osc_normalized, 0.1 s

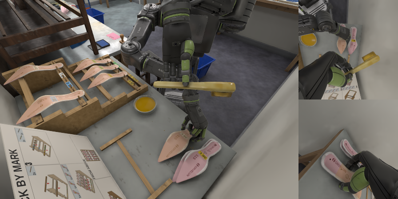R 588 75 826, 32 -24 -91, 59 81 -1, 43, tips 17 11 125, 21 69 125, 5 69 124, -10 40 66, -21 39 60. L 652 5 1156, 92 18 -36, 38 -12 92, 4, tips 15 -41 123, 22 -58 126, 4 -61 125, -14 -60 122, -28 -65 110. Base. Camera 924 -16 1387, -65 -16 -75, -23 97 -1

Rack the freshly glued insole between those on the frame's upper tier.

[0.000, 0.000, 0.000, 0.000, 0.000, 0.000, 0.40, 0.000, 0.000, 0.000, 0.000, 0.000, 0.000, 0.000, 0.000, 0.000, 0.000, 0.000, 0.000, 0.000, 0.000, 0.000, 0.000, 0.000, 0.000, 0.000, 0.000, 0.000, 1.00, 0.000, 0.000, 0.000, 0.000, 0.000, 0.000, 0.000, 0.000, 0.000, 0.000, 0.000, 0.000, 0.000, 0.000, 0.000, 0.000, 0.000, 0.000]
